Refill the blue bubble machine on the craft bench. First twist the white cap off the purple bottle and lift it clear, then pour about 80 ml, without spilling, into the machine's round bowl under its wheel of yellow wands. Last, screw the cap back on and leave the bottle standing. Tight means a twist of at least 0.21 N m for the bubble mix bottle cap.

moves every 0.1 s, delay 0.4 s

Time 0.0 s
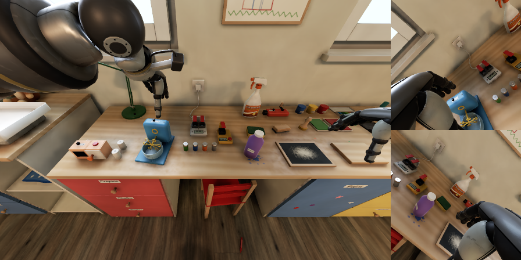C543 R594559305500600500499500600081t513490603i518589604m503590605r489590602l476588586e618487212 L477549329500600500502500400081t513510603i518411604m503410605r489410602l476412586e401524289

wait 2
Li501500500r500509501l500502501
R500500500 Lm501500500r500536496l502520506
Li502500500m502500500r502554473l505545497
Lr502544457l506551473
Lr502520462l504533460
hold
Ll500500488
Lr500500498l500499497
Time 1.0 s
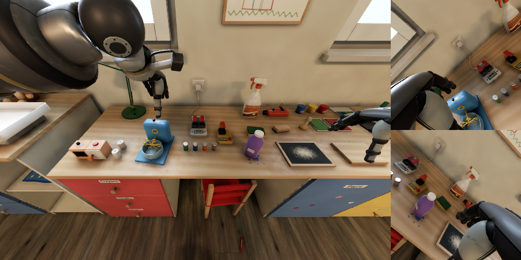C543 R594559305500600500499500600081t513490603i518589604m503590605r489590602l476588586e618487212 L477549329500600500502500400081t513510603i519411604m505410605r490458588l480446589e401524289

Lr500500498l500499498
R499502503501500501500 Ll500500498
R498504508502501502500 Lr500500498
R497507513502501503500
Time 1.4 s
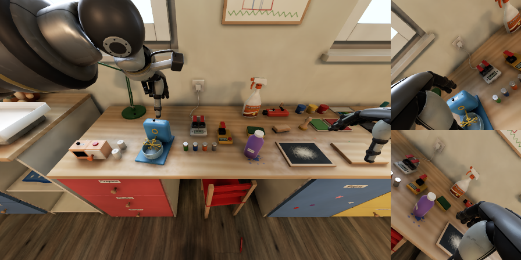C543 R594559305500600500499500600081t513490603i518589604m503590605r489590602l476588586e618487212 L477549329500600500502500400081t513511603i520411604m505411605r491467558l482467552e401524289

R495509517504501504500e512517515 Lr500499499
R493512521505502506500
R492513525506503508500
R490516528507503510500e517532522
R488518529508504512500e516537522
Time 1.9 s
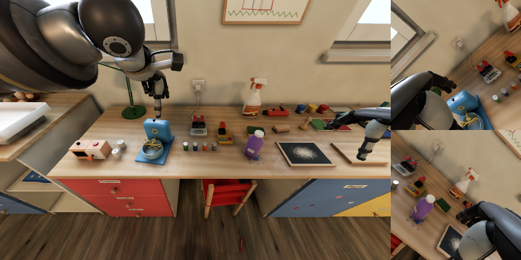C543 R592562309497600503500497600081t513490603i518589604m503590605r489590602l476588586e622492217 L477549329500600500502500400081t513511603i520411604m505411605r492467556l482468550e401524289

R487520529509506514500e515543520
R487521529509507516500e513548518
R487522528509508518500e510553516
R488523526509509519500e506558511
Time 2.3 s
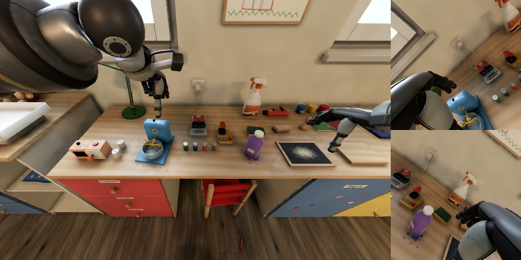C543 R588568321483598513505488599081t513490603i518589604m503590605r489590602l476588586e629506226 L477549329500600500502500400081t513511603i520411604m505411605r492466556l482468550e401524289

R491524523509511520500e502559508
R494526519509512521500e498559502
R497526514508512521500
R501529509506513521500e490557492
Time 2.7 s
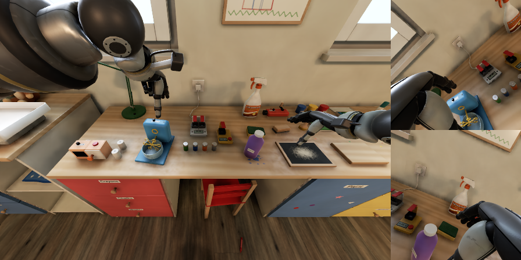C543 R581577333462588528521479595081t513490603i518589604m503590605r489590602l476588586e633529233 L477548329500600500502500400081t513511603i520411604m505411605r492466556l482468550e401524289

R503528506506513520500e486554488
R505529501505513519500e483551485
R507528497504513517500e482545483
R508528495503512515500e481539482
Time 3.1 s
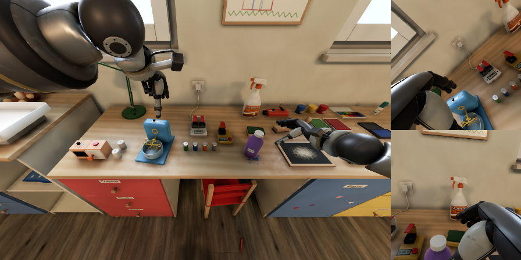C543 R578588342443568546544478587081t513490603i518589604m503590605r489590602l476588586e630555233 L477549329500600500502500400081t513511603i520411604m505411605r492466556l482468550e401524290

R508526493503511513500e481533482
R507523491502510511500e482527483
R506520491501508509500e484521485
R505516493501506506500e487516488
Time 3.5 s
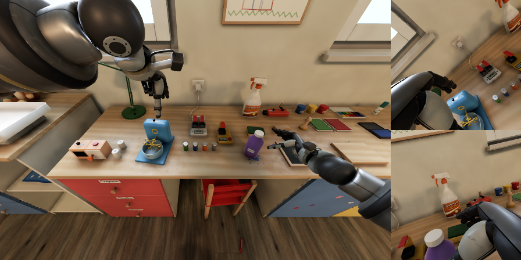C543 R581600342437548561565489575081t513490603i518589604m503590605r489590602l476588586e623574225 L477549329500600500502500400081t513511603i520411604m505411605r492466556l482468550e401524289

R503512494501504504500e491510492
R502507497e495505496
R501502499500501501500
hold
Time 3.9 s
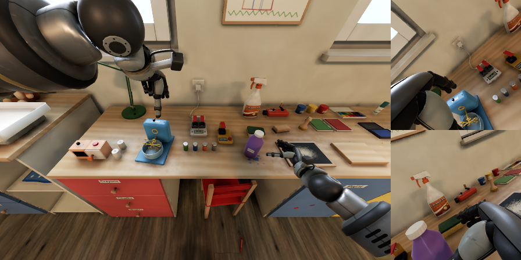C543 R584610339440536571576498565081t513490603i518589604m503590605r489590602l476588586e616584219 L477549329500600500502500400081t513511603i520411604m505411605r492466556l482468550e401524289

hold
hold
R495503507 L503502500500501500500t500498501i500504501m500502500
R490506514 L506504501500503500500t500495501i500508501m500505500
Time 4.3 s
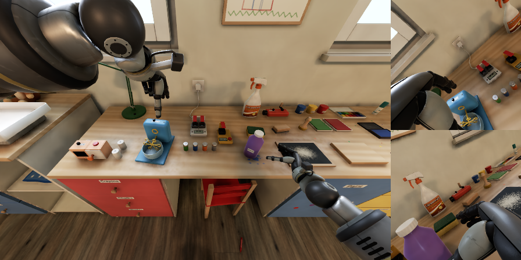C543 R585612338441534573578500563081t513490603i518589604m503590605r489590602l476588586e615586218 L477549329500600500502500400081t513511603i520411604m505411605r492466556l482468550e401524290

R487509519 L509508502500505500500t500492501i500510501m500508500
R485510521 L510509502500506500500t500490501i500510500m500510500
R483510522 L511509501500506500500t500490500i500510500m500511500
R483509521t500502501i500498501m500498500r500498500l500499501 L512509502500506500500t500490500i500504500m500510500
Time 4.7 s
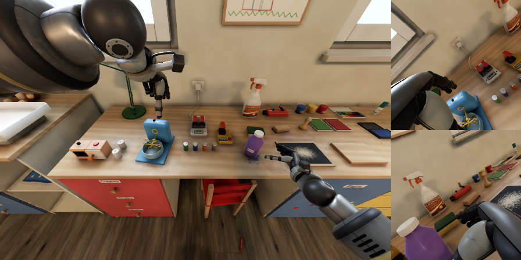C543 R582614341441534573578500563081t513490603i518589604m503590605r489590602l476588586e613588221 L478550329500600500499500400081t513508604i520415605m505413605r492466556l482468550e401525290

R486508518t500505501i500495501m500495500r500495500l500497502 L512510502500506500500t500496500i500504500m500505500
R489507515t500504501m500495500r500495500 L511510502500506500500i500499500m500501500
R491505510t500504500i500495500m500495500r500495500l500497502e495504512 L511509502500506500500t500492500i500505500m500503500r500500499l500500499
R494503507t500506500i500495500m500495500r500495500l500497502e498502508 L512509502500506500500t500499500i500501500m500501500r500500499l501500500
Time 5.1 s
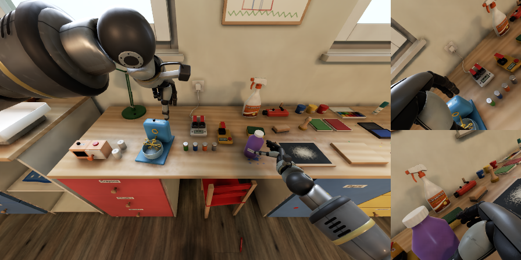C543 R575618350441534573578500563081t513490603i518589604m503589605r489589602l476588586e607595230 L483554330500600500490500400057t513496605i520427606m505425605r492466556l482468550e403527292

Ri500495500m500495500r500495500l500496502 L512509502500506499500t500497500i500502500m500502500
R499500501t500505500i500495500m500495500r500495500l500496502 L511509501500506499500t500502500i500499500r500500501
R500500500t500506500i500495500m500495500r500495500l500496502 L511509501500506500500
Rt500506500i500499500m500495500r500495500l501496502 L512509502500506500500
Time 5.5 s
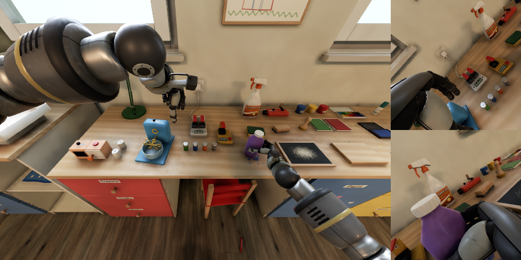C543 R571620355441534573578500563073t513496604i518581605m503583605r490583602l476584588e604597235 L488558331500600500481500402049t513491605i520430606m505429605r492466555l482468550e406530294

Rt500501500i500501500m500495500r500495500l501496502 L512510502500506500500
Rt500507500i500496500m500499500r500499500l500495501 L511510502500506500500
Rt500522499i500489500m500496500r500498500 L511509502500506500500
Rt502535495i500482499m500493499r500496500 L511509501500506500500
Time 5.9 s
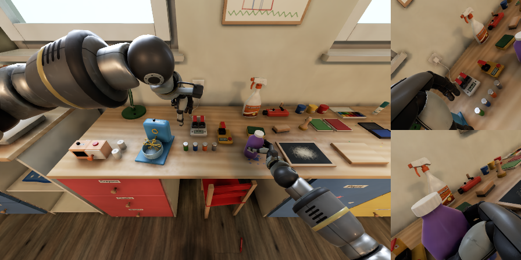C543 R571620355441534573578500563063t513501604i518577605m503577605r490577602l476578591e603597235 L493562332500600500472500404050t513492605i520429606m505429605r492466556l483468550e408532296

Rt502537493i500481499m500491499r500495500 L510508501500505500500e504501502
Rt502537492i499479498m500488498r500494500l500501499 L507506501500504500500
Ri499478498m500488498r500494500l500499499 L504502501
Rt502533493m500488499r500494500l500499499
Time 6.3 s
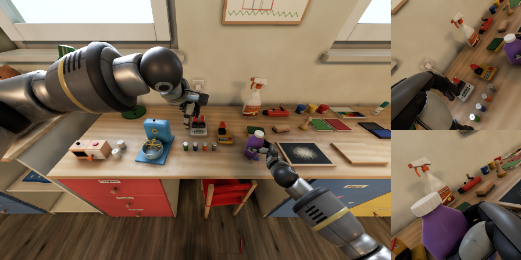C543 R571620355441534573578500563059t513505604i518576605m503576605r490576602l477571593e603597235 L498566332500600500463500407051t513492605i520429606m505429605r492466556l483468550e411535297

Rr500494500
Rr500494500l499505499
R500498500 L499500500500503500500
R500489500 L500500500500517500500
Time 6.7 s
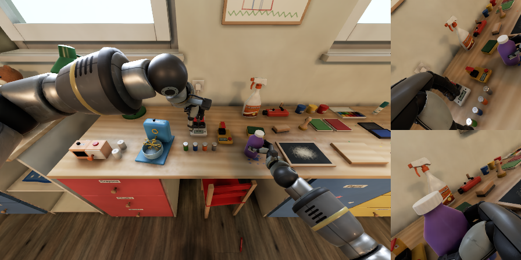C543 R571620356441534573578500563051t513509604i517573605m503573605r489573602l478569593e603597235 L500568333500600500460500408051t513492605i520429606m505429605r492466556l483468550e412535298

R498478500t501532492m501491499r501494500 L500500500500532500500
R489472497500497500500 L499500500500539499500
R479475493500495500500 L499500500500541499500
R470482491500493500500e507493504 L500500500501541500500
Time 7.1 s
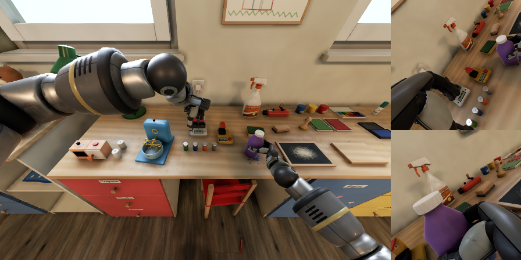C543 R571619355441534573578500563051t513509605i517572605m503572605r489572602l477573592e604596235 L500568333500600499450499413051t513492605i520429606m505429605r492466556l483468550e411536297

R463490489500492500500e502498505 L500500500501541500500
R458495488500491500500e497502504 L500500500500541500500
R455497487500489500500e494505505 L500500500500541500500
R454498486501489500500e492506506 L500500500500541500500
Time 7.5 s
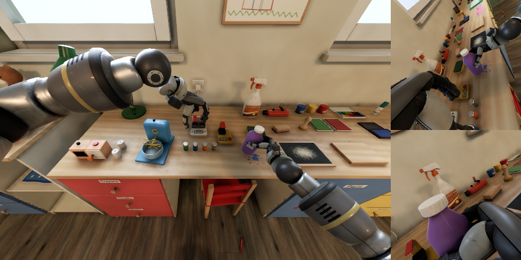C543 R563609353436535569573500568050t512509605i517572605m504572605r490572602l477573592e609592237 L500568333500600500409500458051t513492605i520429606m505429605r492466556l483468550e407539295

R454500486500490500500e491507507 L500501500500541500500
R454498487500490501500e490507509 L500500500501541500500
R454498486500489501500e489507510 L500500499501541500500
R455499486500489500500e488507511 L501500500500541500500
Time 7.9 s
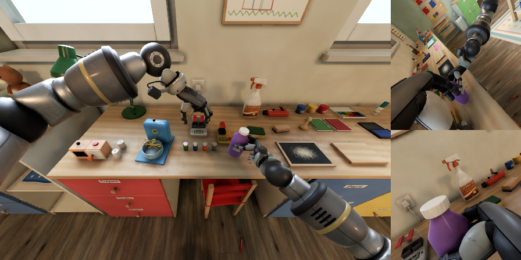C543 R543607346427535559562500578050t512509605i517572605m504572605r490572602l477573592e606594239 L500568333500600499402500518051t513492605i520429606m505429605r492466556l483468550e414542299

R455499487500490500500e487507513 L500500500500540500500
R456497487500490500500 L500501500501540500500e532486509
R459494488500490500500 L500500500501541501500e530473507
R466492490500492500500 L500499499500541501500e529466505
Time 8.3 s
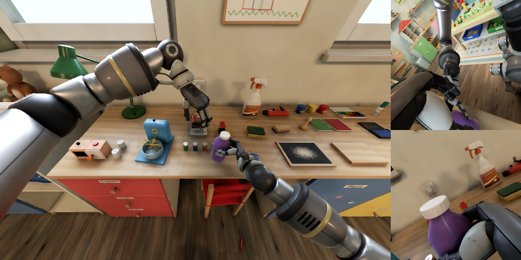C543 R522607340418534546549500587050t512509605i517572605m504572605r490572602l477573592e601597243 L500568333500600500431500573051t513492605i520429606m505429605r492466556l483468550e428541304

R475491492500494500500 L500500500500540500500e528466502
R485488495 L500500501500540499500e527467500
R495486498500499500500 L500500500500538500500e524471498
R499491499 L500500500500524500500
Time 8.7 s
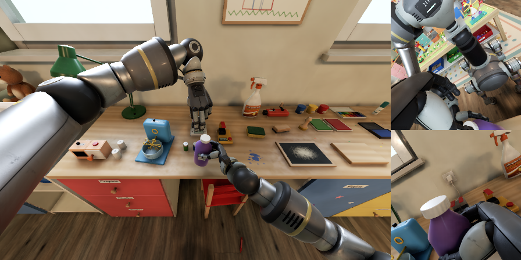C543 R506605334413534536538500593050t512509605i517572605m504572605r490572602l477573592e597599248 L500568333500600500479500598051t513492605i520429606m505429605r492466556l483468550e438535307

L500500500
hold
hold
R501499500
